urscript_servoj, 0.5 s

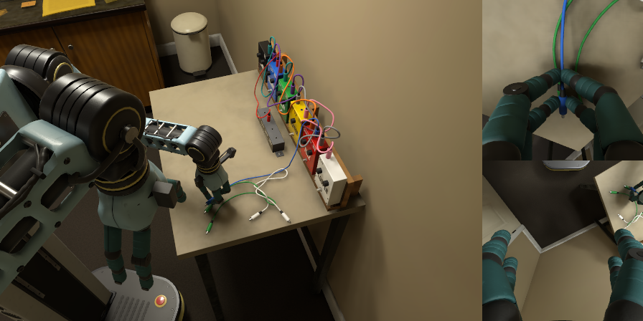R joints 123 21 -92 92 121 -98 -18, 411 -31 445, 0 0 -100, 0 100 0, 112, tips 19 -66 131, 19 66 131, -19 66 131, -19 -66 131. L joints -7 26 -5 115 23 -103 165, 371 292 44, 2 3 -100, 87 -50 0, 0, tips 19 4 132, 19 -7 133, -19 -10 131, -19 11 131. Torso joints 757. Base. Camera 601 -224 888, -17 60 -78, 97 23 -4
servoj([2.1424, 0.3700, -1.6113, 1.6025, 2.1109, -1.7172, -0.3087]) # right
rq_move(0) # right
set_thumb([0.019, -0.066, 0.131]) # right
set_index([0.019, 0.066, 0.131]) # right
set_middle([-0.019, 0.066, 0.131]) # right
set_ring([-0.019, -0.066, 0.131]) # right
servoj([-0.1137, 0.4492, -0.0876, 2.0109, 0.4101, -1.8017, 2.8756]) # left
rq_move(255) # left
set_thumb([0.019, 0.004, 0.132]) # left
set_index([0.019, -0.007, 0.133]) # left
set_middle([-0.019, -0.010, 0.131]) # left
set_ring([-0.019, 0.011, 0.131]) # left
set_torso([0.757])
set_base([0.000, 0.000, 0.0000])

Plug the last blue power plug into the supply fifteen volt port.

servoj([-0.2392, 0.6952, 0.0730, 2.1574, 0.4476, -1.6614, 2.5738]) # left
set_thumb([0.019, -0.013, 0.123]) # left
set_index([0.019, 0.018, 0.118]) # left
set_middle([-0.019, 0.012, 0.119]) # left
set_ring([-0.019, -0.010, 0.120]) # left
set_base([0.000, 0.000, -0.0003])
